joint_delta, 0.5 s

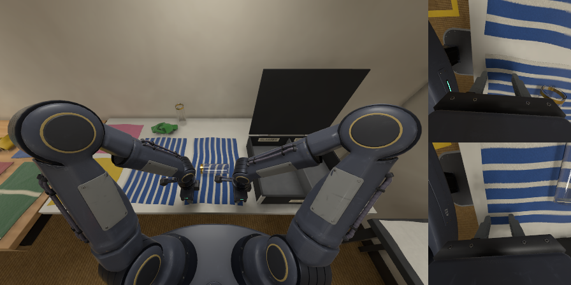R joints -1 32 27 133 -53 41 -17, 297 -101 39, 0 0 -100, 100 0 0, 40. L joints -21 29 2 133 -39 32 149, 303 106 37, 0 0 -100, 100 0 0, 55. Torso joints 496. Base. Head 0 49. Camera 50 0 687, 66 0 -75, 0 -100 0

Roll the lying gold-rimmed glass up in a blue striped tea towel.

R475548453507425456565500 L481546462512455442543494 B500500500 E499500
